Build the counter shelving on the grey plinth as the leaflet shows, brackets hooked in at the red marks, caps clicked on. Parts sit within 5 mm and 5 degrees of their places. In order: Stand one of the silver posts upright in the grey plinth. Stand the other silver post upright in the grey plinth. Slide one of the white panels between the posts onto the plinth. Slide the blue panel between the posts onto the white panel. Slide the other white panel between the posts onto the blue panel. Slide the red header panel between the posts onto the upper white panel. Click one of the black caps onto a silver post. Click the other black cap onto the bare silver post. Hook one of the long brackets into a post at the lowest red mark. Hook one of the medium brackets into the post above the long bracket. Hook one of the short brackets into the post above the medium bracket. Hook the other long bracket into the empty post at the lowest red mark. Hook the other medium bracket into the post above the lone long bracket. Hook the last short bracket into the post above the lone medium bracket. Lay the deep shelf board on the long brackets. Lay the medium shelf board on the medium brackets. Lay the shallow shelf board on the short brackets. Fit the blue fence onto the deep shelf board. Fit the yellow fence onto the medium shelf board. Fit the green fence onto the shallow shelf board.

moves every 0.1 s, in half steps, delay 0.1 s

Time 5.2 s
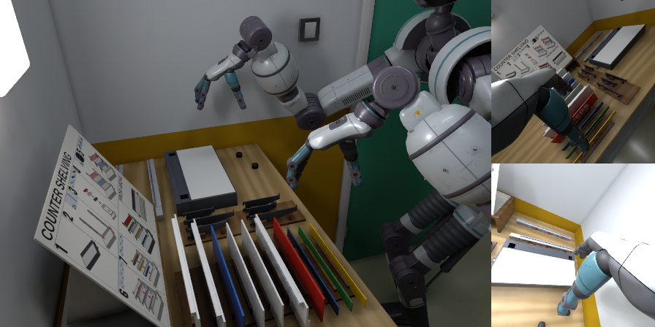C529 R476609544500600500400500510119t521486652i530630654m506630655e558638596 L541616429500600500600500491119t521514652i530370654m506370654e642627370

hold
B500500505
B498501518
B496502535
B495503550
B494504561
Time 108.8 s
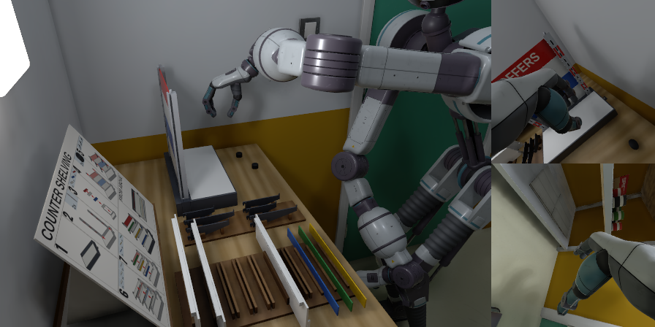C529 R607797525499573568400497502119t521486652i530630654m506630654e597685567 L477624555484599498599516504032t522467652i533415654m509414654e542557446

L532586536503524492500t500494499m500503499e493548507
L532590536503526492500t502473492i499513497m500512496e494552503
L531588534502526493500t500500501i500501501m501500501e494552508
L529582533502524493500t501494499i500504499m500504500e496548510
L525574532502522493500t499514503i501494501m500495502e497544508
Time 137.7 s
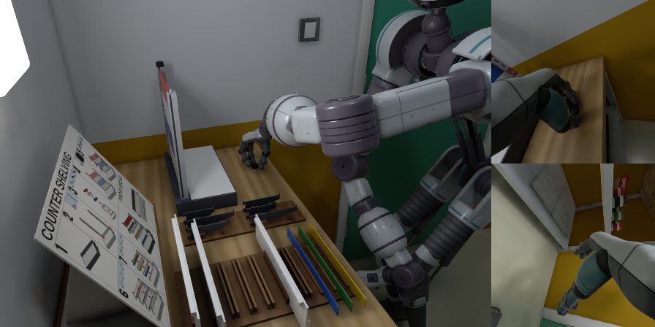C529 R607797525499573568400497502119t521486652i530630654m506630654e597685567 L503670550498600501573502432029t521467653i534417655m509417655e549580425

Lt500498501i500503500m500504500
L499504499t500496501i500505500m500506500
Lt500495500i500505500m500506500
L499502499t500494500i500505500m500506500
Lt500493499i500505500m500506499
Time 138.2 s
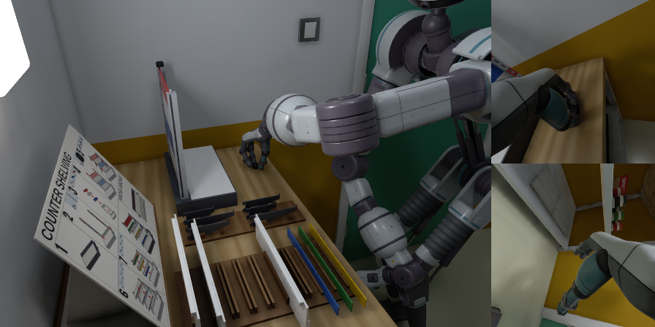C529 R607797525499573568400497502119t521486652i530630654m506630654e597685567 L503670550498600501573502432020t521464654i534423655m509424655e549580425

L499500501t500494500i500505500m500506500
Lt500499499i500506500m500500499
L500500500t500494498i499501499m500502498
Lt501489497i499502499m500504498
Lt501486497i499503498m500506498
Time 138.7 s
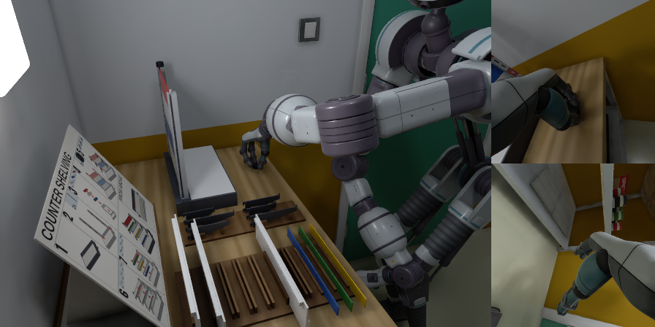C529 R607797525499573568400497502119t521486652i530630654m506630654e597685567 L503670550498600501573502432017t521463653i534426655m509425655e549580425

Lt501490498m500505499
L500496500m500505498
L500478500
L500456500e500464497
L499430499e503446492
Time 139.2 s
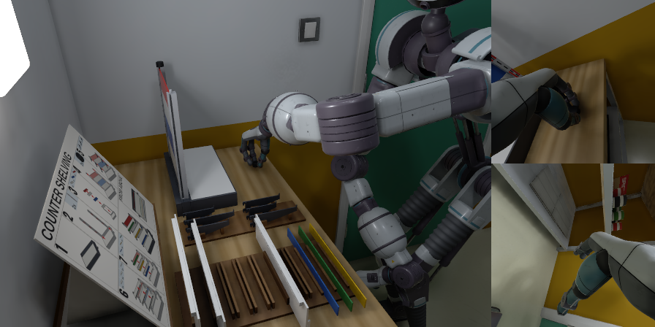C529 R607797525499573569400497502119t521486652i530630654m506630654e597685567 L503665550498600501574503432016t521462653i534425654m509425655e549576424

L496414496e506436492
L490406487e510430487
L485404479e514428483
L479404473499502499500t501489497m499506497
L476404470
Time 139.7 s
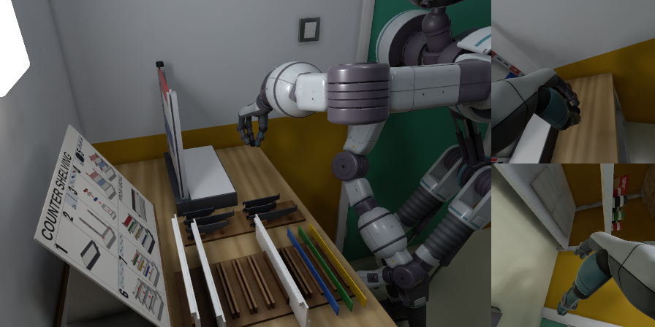C529 R607797525499573569400497502119t521486652i530630654m506630654e597685567 L500640546498600501573503432016t521462653i534425654m509426655e553558420

L475406468t501488497i499506499
L474406467m500506498e523446481
L474406467i499506498e521448482
L472408466e523456483
L472412463e523460483
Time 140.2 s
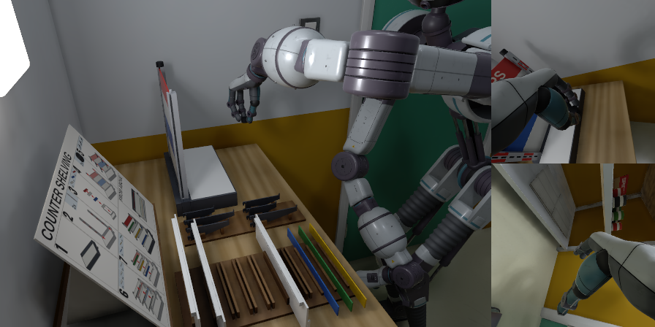C529 R607797525499573569400497502119t521486652i530630654m506630654e597684567 L493614537498600501573502432016t522462653i534426655m509426655e559545414

L472408463
L470410460
L468412458
L465416456e517476489
L463418453e516478490
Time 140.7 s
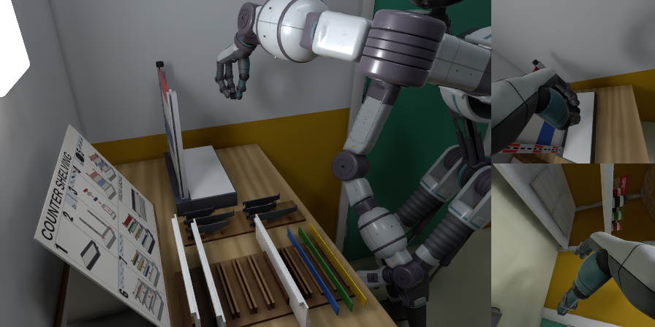C529 R607797525499573569400497502119t521486652i530630654m506630654e597685567 L485589525498600501573502432016t522462653i534426655m509426655e565538409

L456424448e513486490
L449432444e507490496
L443444438501500499500e503498497
L437452435
L435462433
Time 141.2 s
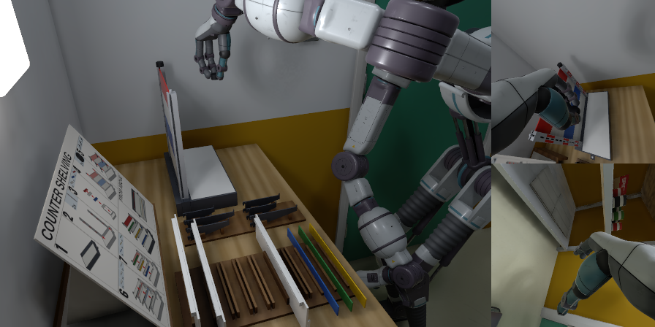C529 R607797525499573568400497502119t521486652i530630654m506630654e597685567 L471572509499600502573502432016t522462653i534426655m509426655e566536408

L432468432e496500507
L430474431499498501500
L430478431
L435490435
L441502443499500501500
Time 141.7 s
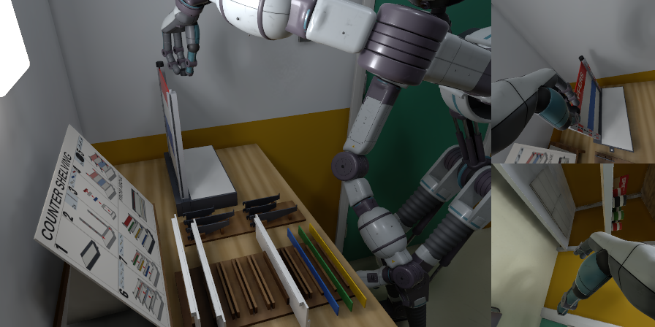C529 R607797525499573568400497502119t521486652i530630654m506630654e597685567 L452565490499600502574502432016t522462653i534426655m509426655e563539411

L462520464e494510506
L483530486
L497522497
hold
hold
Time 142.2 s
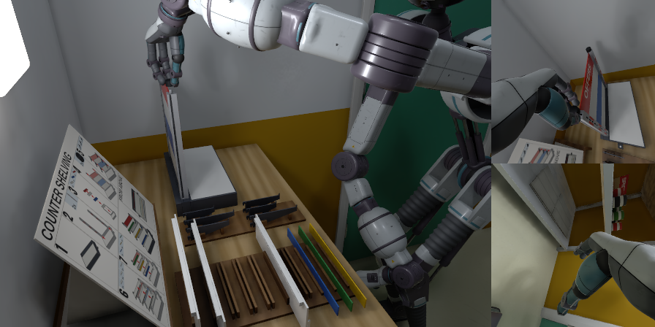C529 R607797525499573568400497502119t521486652i530630654m506630654e597685567 L447570485498600501573502432016t522462653i534426655m509426655e562541412

hold
L500512500501500504500
L501524499503500506500
L501526496503500503500
L500520497
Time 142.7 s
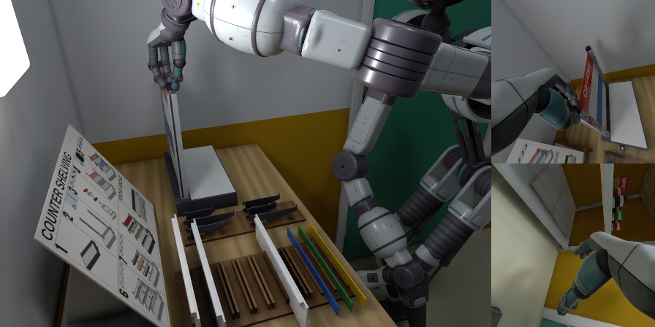C529 R607797525499573568400497502119t521486652i530630654m506630654e597684567 L447573485495600502573505432015t522461653i534426654m509426655e563543409

hold
L497516500
hold
hold
hold
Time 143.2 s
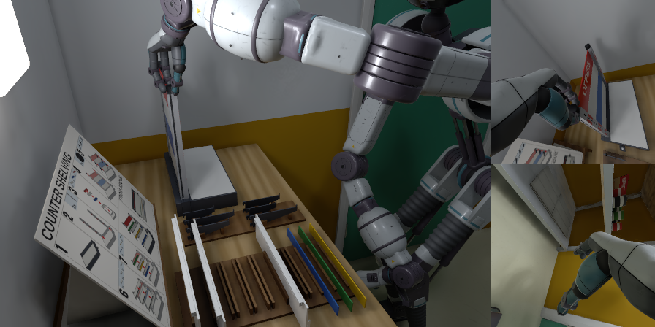C529 R607797525499573568400497502119t521486652i530630654m506630654e597685567 L447575485496600503573505432014t521461653i534425655m509428654e563545409

hold
hold
L500498500
hold
hold
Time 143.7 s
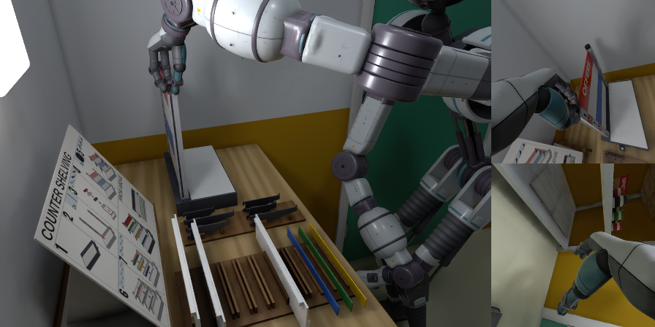C529 R607797525499573568400497502119t521486652i530630654m506630654e597684567 L447575485496600503573505432014t521461653i534425655m509428654e563545409

hold
Lt501492498m500503499
L500500500t500497499i500502499m500501499
L500498500t500501500i500499500m500499500
hold
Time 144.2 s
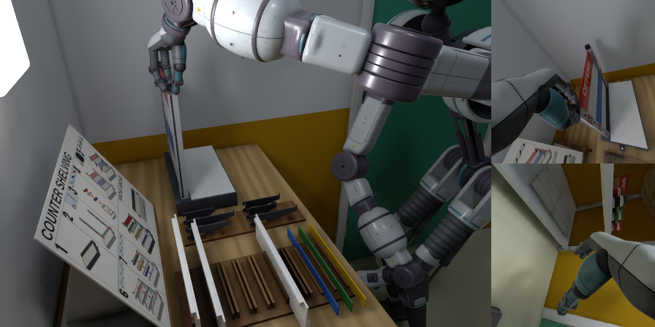C529 R607797525499573568400497502119t521486652i530630654m506630654e597685567 L447575485496600503573505432016t521462653i535425654m509427654e563544409

Lt500501500i500499500m500499500
Li500499500m500499500
L500492500t500503500i500497500m500497500
L500480500t500506500i499494500m500491500
L500476500t500504500
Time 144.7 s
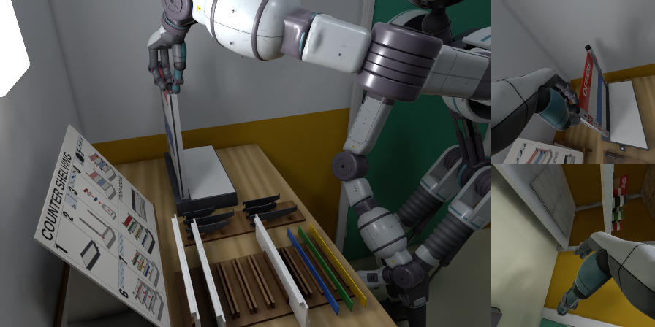C529 R607797525499573568400497502119t521486652i530630654m506630654e597685567 L447573485496600503573505432024t521465653i534420655m509423654e563544409

L503478500t500501500i499498500
hold
L501496499
hold
Lm500501500
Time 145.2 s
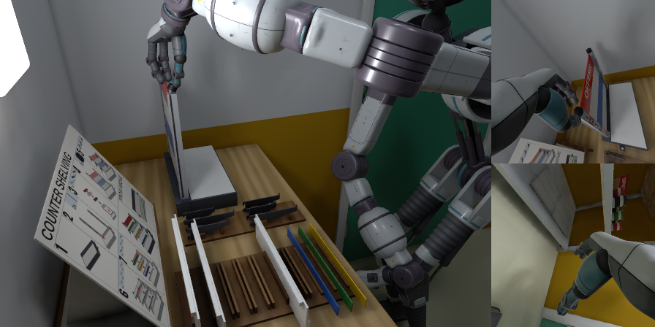C529 R607797525499573568400497502119t521486652i530630654m506630654e597685567 L448570484496600503573505432028t521467653i533418655m509417654e563543409

hold
hold
L503500500497500506500t500502500i500497500m500497501e507492493
L506500503496500513500e517486483
L508498503496500515500
L511502503496500515500
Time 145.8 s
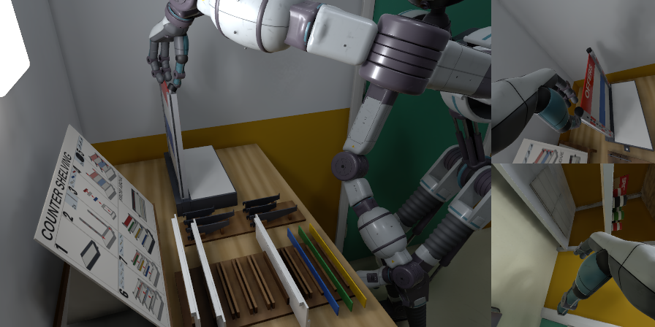C529 R607797525499573568400497502119t521486652i530630654m506630654e597685567 L448570485488599500573508432033t521468653i533415655m509415655e566541407

L508500503494498517500
L508502503493500515500
L508502503493500515500
L508500503494500517500
L508500503494500517500
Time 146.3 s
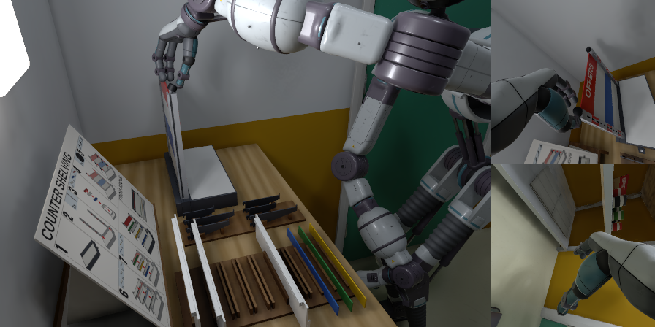C529 R607797525499573568400497502119t521486652i530630654m506630654e597685567 L450570486473596493571515432033t521468653i533415655m509415655e570540401

L508502503496500515500
L507504504496500515500
L507502504494500517500e516490488
L508502503493498515500
L510500502493498515500
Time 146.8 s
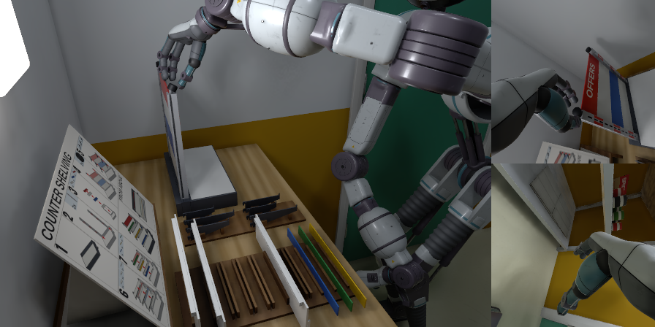C529 R607797525499573568400497502119t521486652i530630654m506630654e597685567 L452570486459590488569522431033t521468653i533415655m509415655e575538398

L508502503494500517500
L507502502494500517500
L506504503494500514500
L506502503496500513500
hold
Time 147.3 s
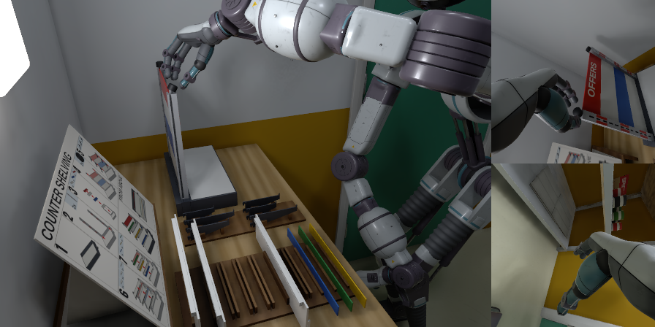C529 R607797525499573568400497502119t521486652i530630654m506630654e597685567 L453570487446583483565528430033t521468653i533415655m509415655e577539395

hold
hold
hold
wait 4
L499502501496500499500
L497504503493498498500
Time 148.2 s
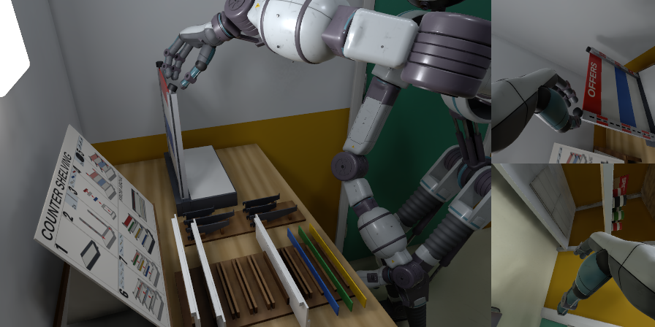C529 R607797525499573569400497502119t521486652i530630654m506630654e597685567 L453570487446582482565527429033t521468653i533415655m509415655e577538395

L496504504493498498500
L496504501492498497500
L496504501492498497500e494482514
L497504503493498498500
L496508501494498500500
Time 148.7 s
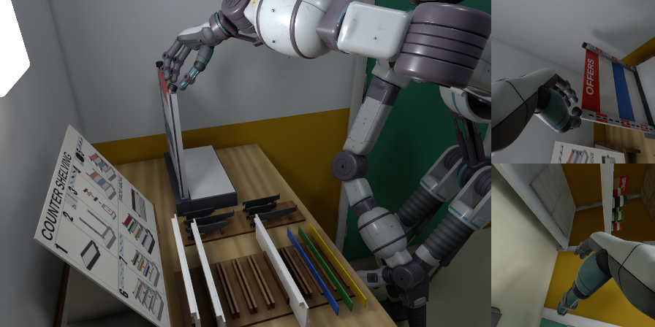C529 R607797525499573568400497502119t521486652i530630654m506630654e597684567 L452571487448582475567521429033t521468653i533415655m509415655e575535398

L493514498496498499500
L490514496
L492514494
L496510496
L499502499
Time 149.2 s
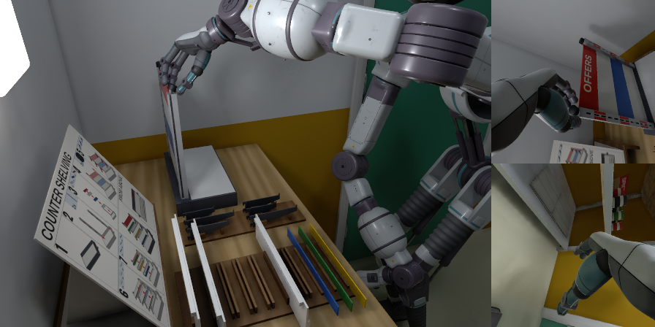C529 R607797525499573568400497502119t521486652i530630654m506630654e597685567 L450575486449582473568519429033t521468653i533415655m509415655e574536399

hold
hold
Lt500497500i500502500m500503500
Lt500494500i500505500m500506500
Lt500494500i500505500
Lt500495500i500505500m500506500
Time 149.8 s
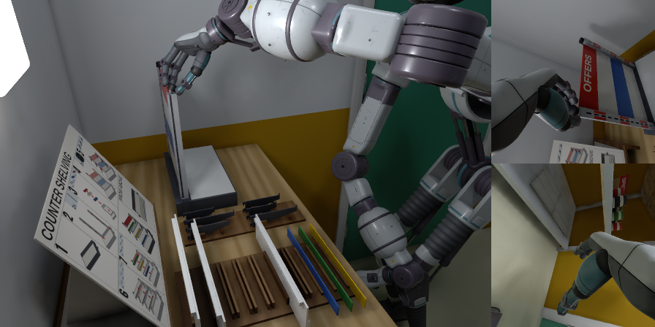C529 R607797525499573568400497502119t521486652i530630654m506630654e597685567 L450574486449582473568519429023t521464653i533419655m509420655e574536399

Lt500495500i500505500m500506500
Lt500498500i500505500m500501499
Lt500500499i500505500
Lt500497499i500501500m500503499
Lt501492498i500502499m500505499
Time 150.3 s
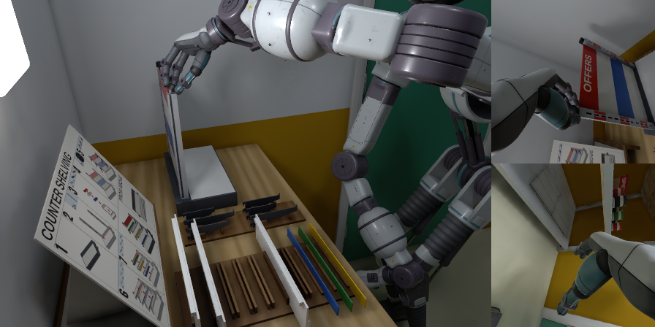C529 R607797525499573568400497502119t521486652i530630654m506630654e597685567 L450574486449582473568519429018t521462653i534425655m509423655e574536399

Lt501488497i499503498m500506498
hold
Lt501490498i499504499
Lm500506498
hold
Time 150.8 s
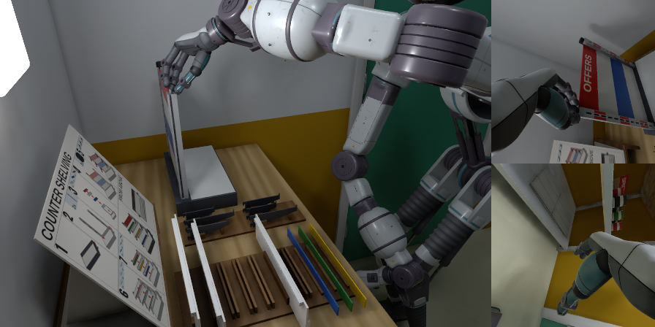C529 R607797525499573568400497502119t521486652i530630654m506630654e597685567 L450574486449582473568519429016t522461653i533424655m509424655e574536399

hold
L501490501t501490497
L504480501t500489497i500505498
L503480500503500494500
L499488499504500490500
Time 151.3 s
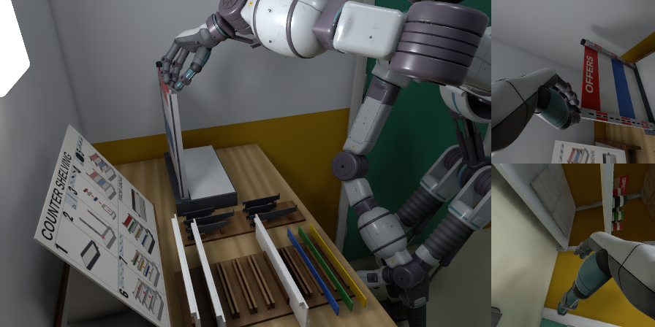C529 R607797525499573568400497502119t521486652i530630654m506630654e597684567 L451571486450583474568518429016t521460653i534425654m509423655e574535399

L496494499507500487500t501489497m500507498
L494498500507500487500
L494500497507500487500e494496508
L494498497507500487500t501488497m499507497
L497496497507500487500
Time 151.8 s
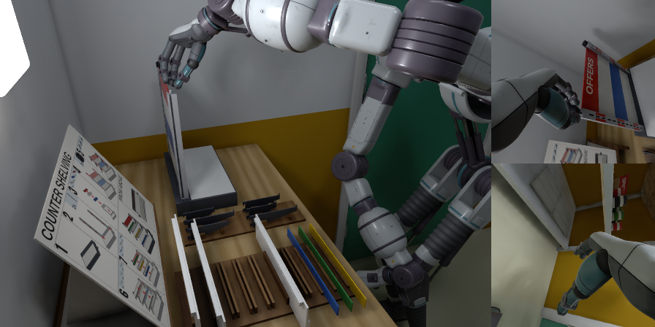C529 R607797525499573568400497502119t521486652i530630654m506630654e597685567 L450571486460589479570515430016t522460653i534425654m509424655e572535401

L497498497507500487500
L494498497507500487500
L493498498507500487500
L494500497507500487500
L496498499507500487500
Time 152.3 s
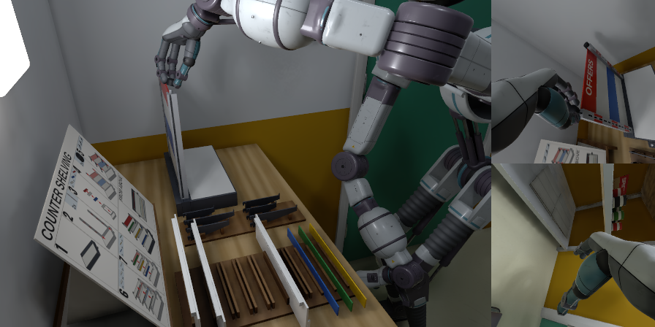C529 R607797525499573568400497502119t521486652i530630654m506630654e597685567 L449570486471595486572511431015t522460653i534425654m509424655e570537404

L494498497507500487500
L494498497507500487500
L494498497507500487500e491500511
L496498499507500487500
L496498499507500487500
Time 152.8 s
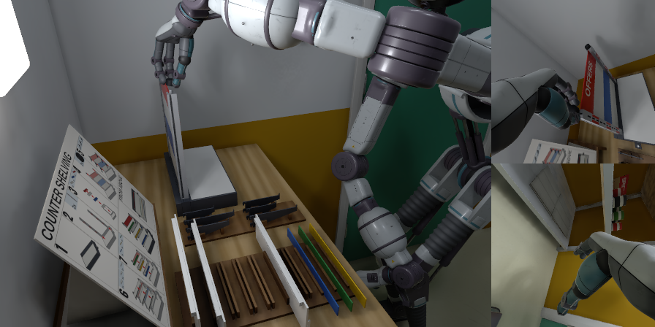C529 R607797525499573568400497502119t521486652i530630654m506630654e597684567 L448570485483598493573508432015t522460653i534425654m509424655e567538407

L494500497507500487500
L494500494507500487500
L494500497506500489500
L496498499506500489500
L497498500506500489500
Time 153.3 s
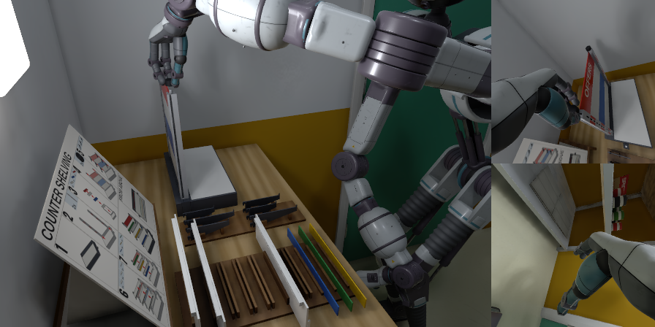C529 R607797525499573568400497502119t521486652i530630654m506630654e597684567 L448570485495600500573504432015t522460653i534425654m509424655e563540410

hold
hold
hold
L500514497501500499500
L497528497
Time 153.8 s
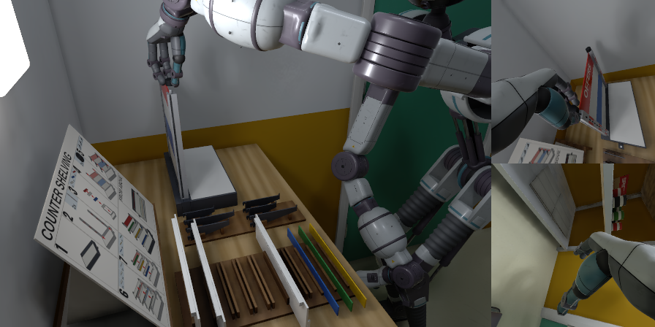C529 R607796525499573568400497502119t521486652i530630654m506630654e597684567 L448571485498600501573503432015t522460653i534425654m509424655e562541411

L497530497501500499500
L499520499e501504496
hold
L501504501
hold
